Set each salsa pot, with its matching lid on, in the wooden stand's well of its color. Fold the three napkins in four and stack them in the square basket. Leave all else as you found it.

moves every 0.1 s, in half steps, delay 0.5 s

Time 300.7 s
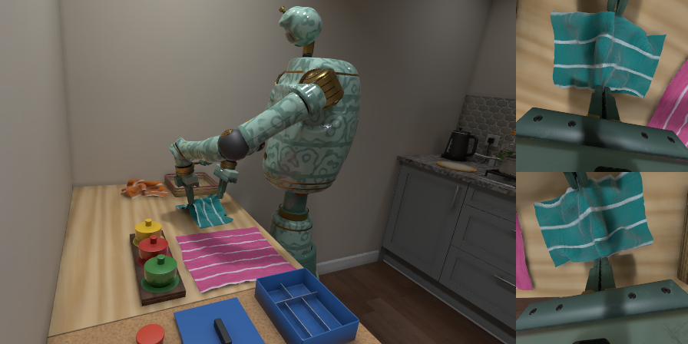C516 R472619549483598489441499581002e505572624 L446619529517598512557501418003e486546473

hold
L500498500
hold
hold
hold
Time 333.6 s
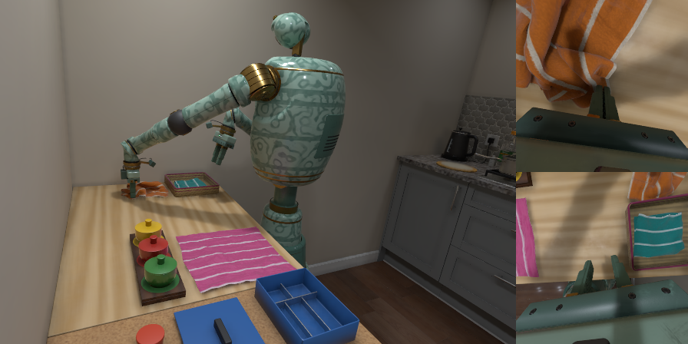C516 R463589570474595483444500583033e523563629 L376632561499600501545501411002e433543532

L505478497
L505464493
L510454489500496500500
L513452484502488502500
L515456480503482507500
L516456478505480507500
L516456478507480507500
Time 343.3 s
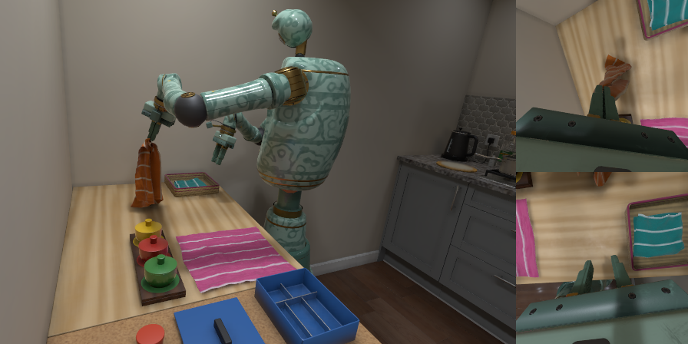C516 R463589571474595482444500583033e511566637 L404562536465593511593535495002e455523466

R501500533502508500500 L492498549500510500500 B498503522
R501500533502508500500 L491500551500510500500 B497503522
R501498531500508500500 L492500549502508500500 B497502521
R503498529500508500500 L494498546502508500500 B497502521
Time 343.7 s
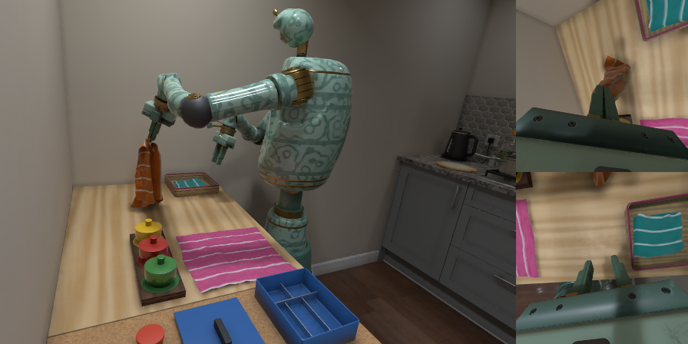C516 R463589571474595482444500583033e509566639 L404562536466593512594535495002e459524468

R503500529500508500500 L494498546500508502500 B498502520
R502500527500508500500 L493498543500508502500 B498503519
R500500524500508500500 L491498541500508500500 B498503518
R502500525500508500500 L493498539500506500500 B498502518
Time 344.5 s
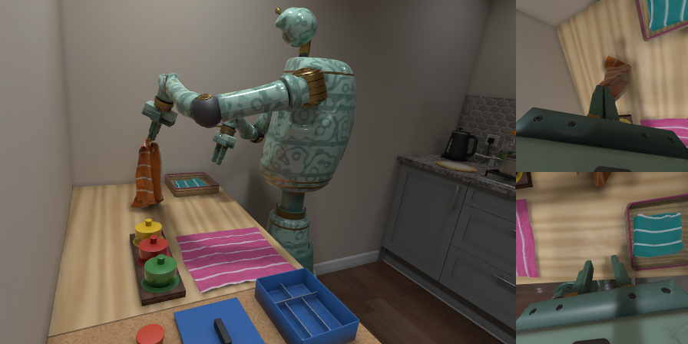C516 R463589571474595482444500583033e504564642 L404561536465593512593535495002e465524473

R501498516500504500500 L495500528500506502500 B499501513
R501498516500504500500 L496498526 B499501512
R502500514500504500500 L496498524500504500500 B499501510
R502500512500504500500 L499498520 B499501509
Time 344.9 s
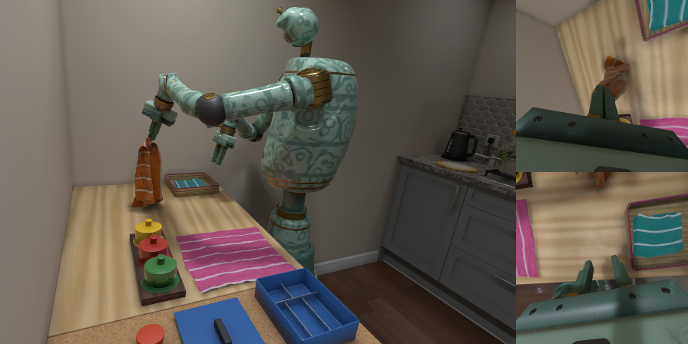C516 R463589571474595482444500583033e502563643 L404561536466593511594535495002e468523475

R500498510500504500500 L499498516500502500500 B499501508
R500500510 L498500514500502500500 B499501507
R501500508500502500500 L498500514 B499501505
R501500506 L498498510500502500500 B499501504
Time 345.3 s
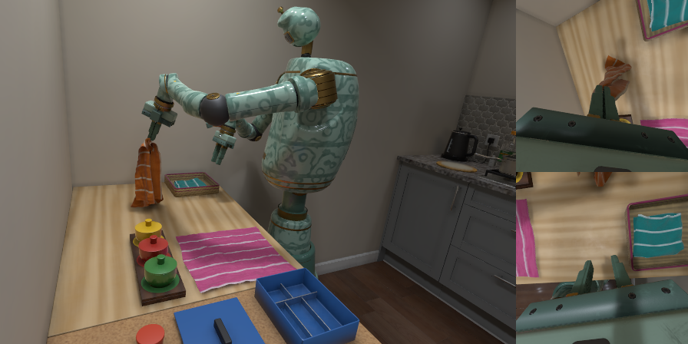C516 R463589571474595482444500583033e501563643 L404561536465593511593535495002e471522477

L499498506
B500500502
hold
R500498502
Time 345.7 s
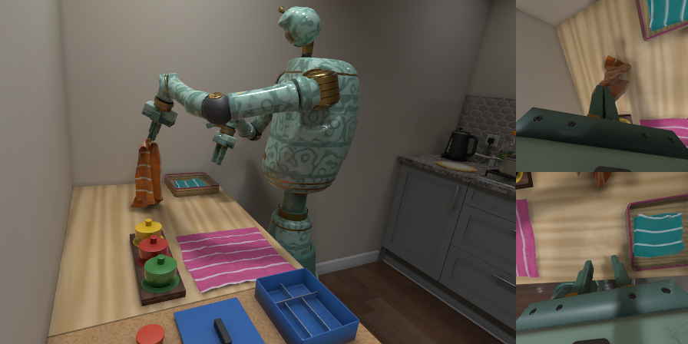C516 R463589571474595482444500583033e501562644 L404562536465593511593535496002e472522478

hold
L502498500
hold
hold
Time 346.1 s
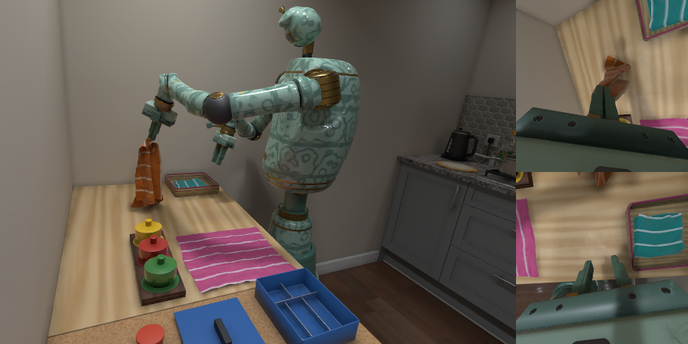C516 R463589570474595482444500583033e500562644 L404561536465593511594535496002e473522479

R499498496497500504500 L505492497502496502500
R495494493495498507500 L511484494506494503500
R492492487492496509500 L518476491508490503500
R490492484490496511500 L520472489509488506500
R488492484490496512500 L520470489511486506500
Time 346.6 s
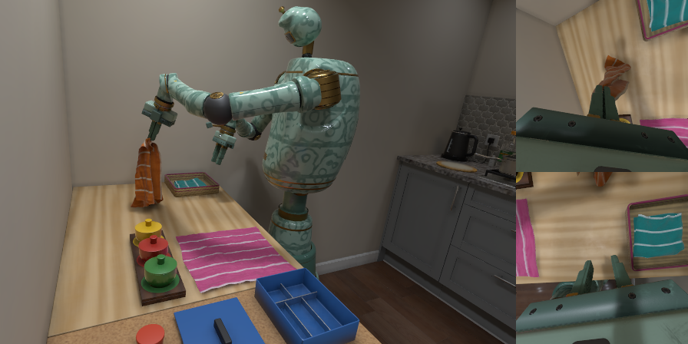C516 R463589571474595482444500583033e500562644 L404561536465593511593535496002e473522479

R488490486489496514500 L520470489511486506500
R488490484489496514500 L520468489511486506500
R488490484489496514500 L520468487511488506500
R490490484489496514500 L520470487509488506500
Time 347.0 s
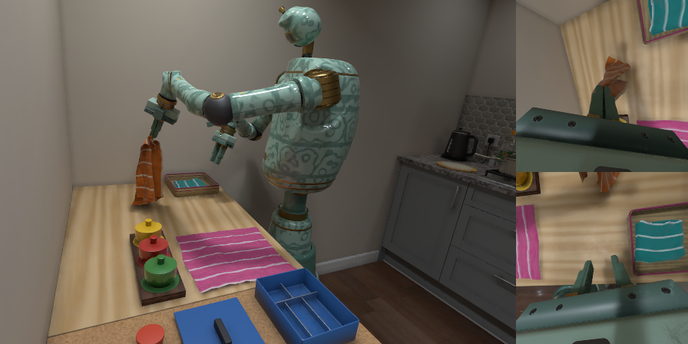C516 R462588569471593478442501582033e501562644 L406558535463592513593537501002e474522475

R490490484490496512500 L520470489509486506500
R490490486490496512500 L520468489511486506500
R488490486489496514500 L520468489511488506500
R488490484489496514500 L520470489509488506500
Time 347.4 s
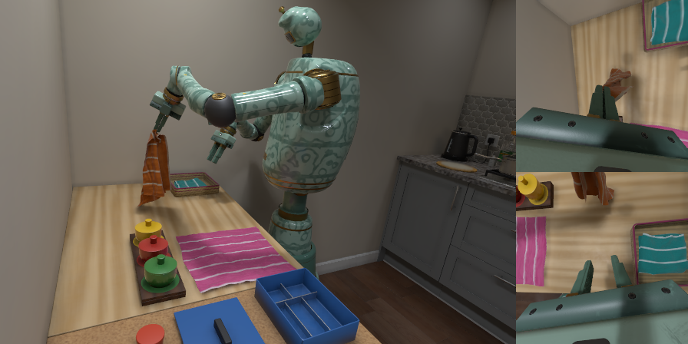C516 R459586565461587469440501580033e504563645 L411551532456588517590542515002e475522467

R490490484490496512500 L520470487509486506500
R490488484490496512500 L520470487511486506500
R488488484490496512500 L520470489511488506500
R490490486490498512500 L520470489509488506500
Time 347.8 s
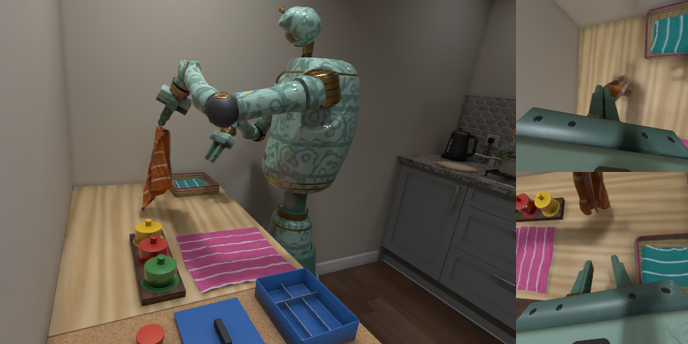C516 R457584562455581463437501578033e506563647 L415545530451585519586544526002e477521461

R492490488490498512500 L518474491508488503500
R495492491492498509500 L513480492506492503500
R497496493495498505500 L509486495504496503500
hold
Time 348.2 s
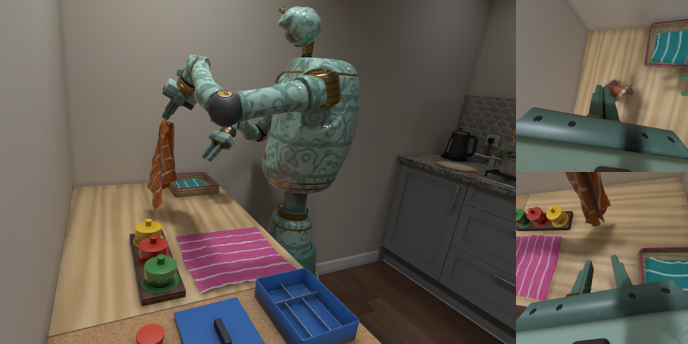C516 R454582559448573455435501576033e508564648 L419539527445581520581545538002e479519455

L500498500502498500500
R500498500 L500500500
hold
hold
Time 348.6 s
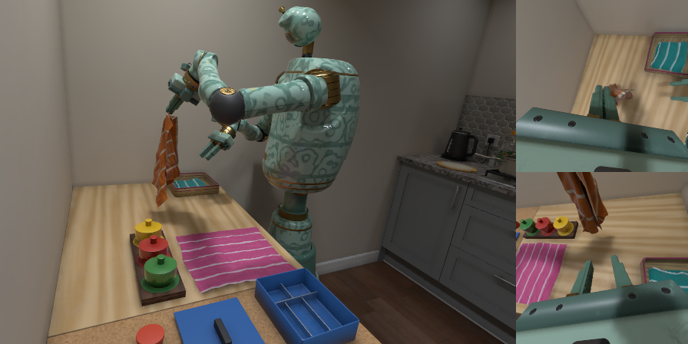C516 R452580556443565449434500575033e510564648 L423533525440577521575546548002e481517452

hold
hold
hold
hold
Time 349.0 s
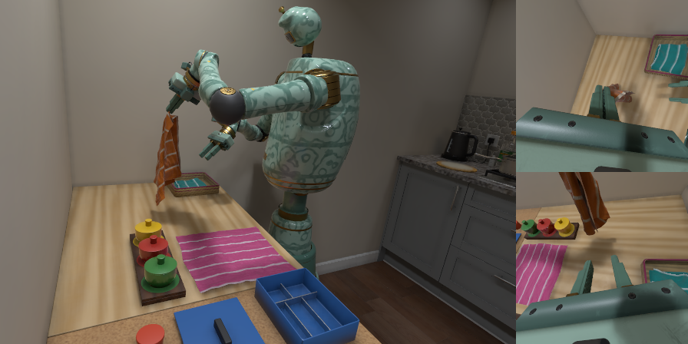C516 R452580556443564449433500574033e510564648 L423532525440577521575545549002e481517451

hold
hold
hold
hold
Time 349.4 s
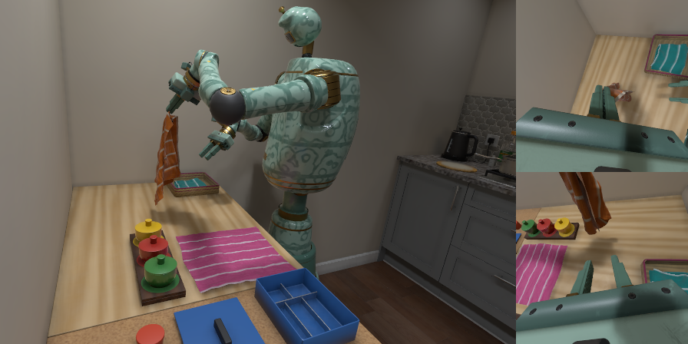C516 R452580556443564449433500574033e510564648 L423532525440577521575545549002e481517451

hold
hold
hold
hold
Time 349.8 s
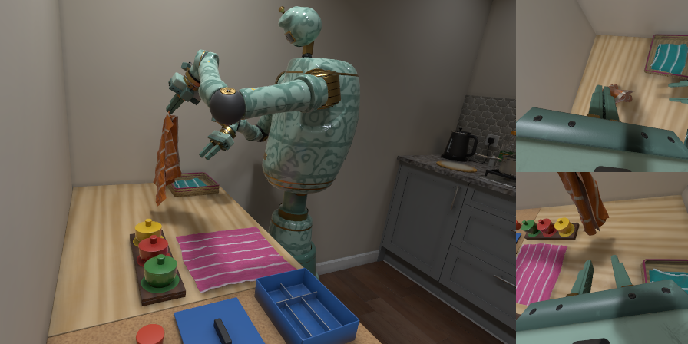C516 R452580555443564449433500574033e510564648 L423532525440577521575545549002e481517451

hold
hold
hold
hold
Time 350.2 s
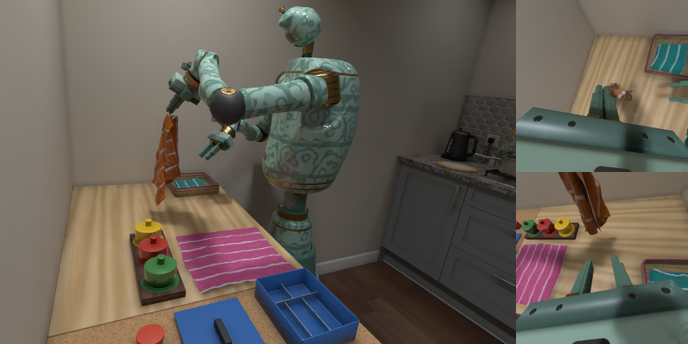C516 R452580555443564449433500574033e510564648 L423532525440577521575545549002e481517451

R492500497497498504500
R483502491495494507497
R474502488490492509500
R466502484488490510500
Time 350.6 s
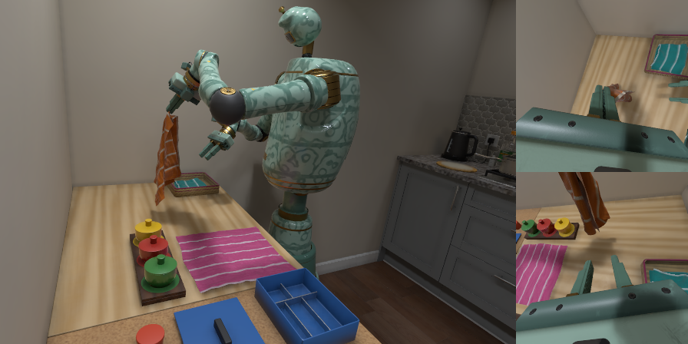C516 R452580555443564449433500574033e510564648 L423532525440577521575545549002e481517451

R464504484488488512500
R464504482488488512500
R466502482488490512500
R472502485488490510500
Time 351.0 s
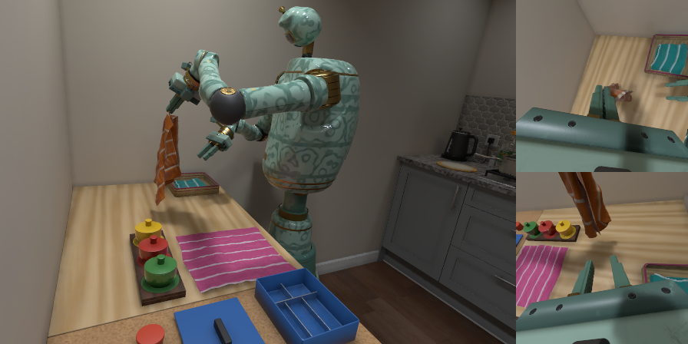C516 R450580555443562446432500573030e509563649 L423532525440577521575545549002e481517451

R479502490492492509500
R487500494495496505500
R494500497
hold
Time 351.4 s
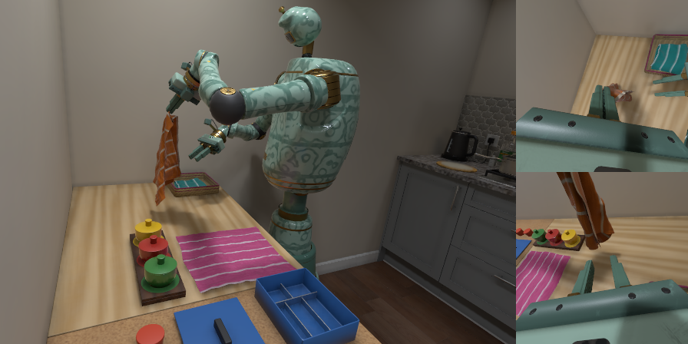C516 R441581550443551436425500567030e506562650 L423532525440577521575545549002e481517451

hold
R497502491500494500500
R493506483500490500500
R489510478500486500500
